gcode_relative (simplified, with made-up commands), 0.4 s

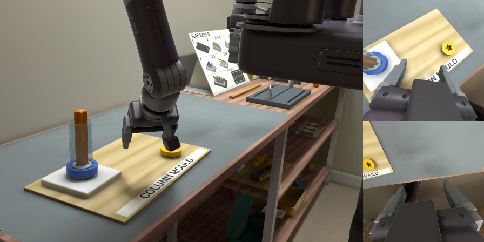R 297 -288 245, 0 0 -100, 0 -100 0, 94. L 349 126 96, 46 -43 -78, -68 -73 0, 81. Base. Camera -110 803 410, 46 -83 -31, -87 -49 5

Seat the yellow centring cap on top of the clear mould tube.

T1 G91 G1 X-0.4 Y-0.7 Z-0.1
T2 G91 G1 X-0.3 Y-92.2 Z-6.2 A5.1 B5.3 C-0.7 S81.4
